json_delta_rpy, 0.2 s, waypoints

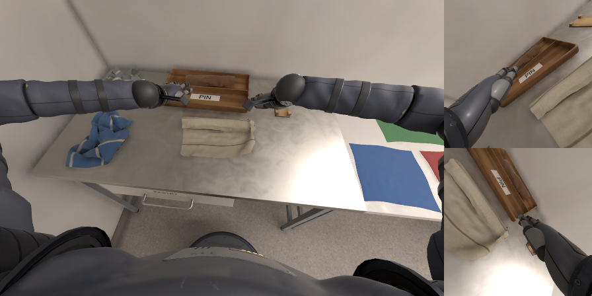R 565 -107 988, -3 -16 -99, 94 33 -8, 30, tips 56 104 74, 27 144 97, 4 153 102, -18 145 98, -39 120 89. L 595 219 987, 17 -1 -98, -98 9 -17, 28, tips 56 -104 74, 27 -143 97, 4 -150 106, -17 -144 98, -40 -123 85. Base. Head 6 57. Camera 119 7 1465, 54 5 -84, 10 -100 0

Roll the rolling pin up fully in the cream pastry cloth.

{"right": {"position": {"x": 12.0, "y": 12.4, "z": -3.4}, "rotation": {"roll": 1.7, "pitch": -3.5, "yaw": -1.6}, "thumb": {"thumb_x": -1.0, "thumb_y": 0.3, "thumb_z": 0.2}, "index": {"index_x": 0.2, "index_y": 0.0, "index_z": 0.0}, "middle": {"middle_x": -0.1, "middle_y": 0.3, "middle_z": -0.3}, "ring": {"ring_x": -0.2, "ring_y": 0.2, "ring_z": -0.3}, "little": {"little_x": -0.4, "little_y": 2.4, "little_z": -2.3}}, "left": {"position": {"x": 5.3, "y": -4.8, "z": -3.9}, "rotation": {"roll": -0.3, "pitch": -2.4, "yaw": 0.7}, "grip": 0.28, "thumb": {"thumb_x": -0.8, "thumb_y": 0.0, "thumb_z": -0.2}, "index": {"index_x": 0.1, "index_y": -0.3, "index_z": 0.6}, "middle": {"middle_x": 0.0, "middle_y": -0.9, "middle_z": -2.4}, "ring": {"ring_x": -0.3, "ring_y": 0.4, "ring_z": 0.3}, "little": {"little_x": 0.0, "little_y": 0.0, "little_z": -0.1}}, "head": {"pan": 0.0, "tilt": -0.1}}
